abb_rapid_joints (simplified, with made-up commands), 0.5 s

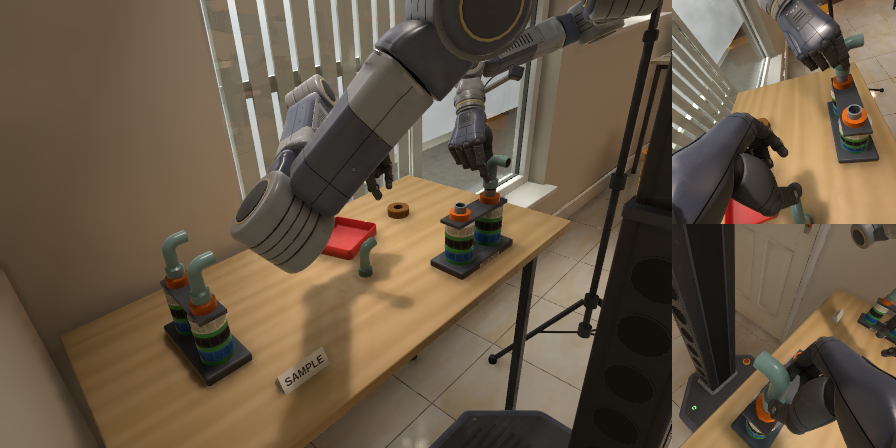R joints 59 74 -113 108 111 -69 -59, 248 -136 178, -34 -11 -93, -29 96 0, 8, tips 16 30 124, 15 62 126, 7 45 63, -10 43 56, -22 42 51. L joints 60 48 -90 108 78 -73 -23, 353 71 191, -24 -10 -96, -35 94 -1, 21, tips 15 -21 124, 15 -72 126, 6 -43 74, -10 -40 66, -22 -39 60. Torso joints 655. Base. Camera -208 634 534, 70 -54 -46, -65 -76 -9
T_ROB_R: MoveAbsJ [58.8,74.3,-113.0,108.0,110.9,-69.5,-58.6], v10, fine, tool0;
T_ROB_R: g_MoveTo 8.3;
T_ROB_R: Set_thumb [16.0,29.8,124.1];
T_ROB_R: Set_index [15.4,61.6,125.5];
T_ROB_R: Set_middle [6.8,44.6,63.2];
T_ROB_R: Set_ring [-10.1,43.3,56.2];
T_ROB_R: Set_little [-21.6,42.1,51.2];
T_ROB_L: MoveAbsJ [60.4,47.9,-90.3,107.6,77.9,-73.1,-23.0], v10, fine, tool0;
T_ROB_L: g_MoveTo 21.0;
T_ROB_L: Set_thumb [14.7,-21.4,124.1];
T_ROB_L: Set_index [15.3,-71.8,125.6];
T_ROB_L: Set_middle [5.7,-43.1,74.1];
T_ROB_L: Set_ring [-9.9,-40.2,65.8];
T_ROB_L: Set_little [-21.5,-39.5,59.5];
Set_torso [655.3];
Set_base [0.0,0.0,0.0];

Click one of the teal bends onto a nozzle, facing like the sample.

T_ROB_R: MoveAbsJ [58.8,74.2,-113.0,107.7,110.9,-69.5,-58.8], v10, fine, tool0;
T_ROB_R: g_MoveTo 0.0;
T_ROB_R: Set_thumb [16.1,37.3,122.1];
T_ROB_R: Set_index [16.5,54.1,123.3];
T_ROB_R: Set_middle [6.7,44.7,63.5];
T_ROB_R: Set_ring [-10.2,43.5,55.9];
T_ROB_R: Set_little [-21.3,42.2,51.4];
T_ROB_L: MoveAbsJ [77.7,40.7,-100.6,105.1,68.7,-64.5,-19.1], v150, fine, tool0;
T_ROB_L: g_MoveTo 21.2;
T_ROB_L: Set_thumb [14.5,-21.4,124.1];
T_ROB_L: Set_index [15.0,-72.0,125.6];
T_ROB_L: Set_middle [5.6,-43.2,74.3];
T_ROB_L: Set_ring [-9.9,-40.9,65.3];
T_ROB_L: Set_little [-21.3,-39.5,59.6];
Set_base [0.0,-0.1,0.0];
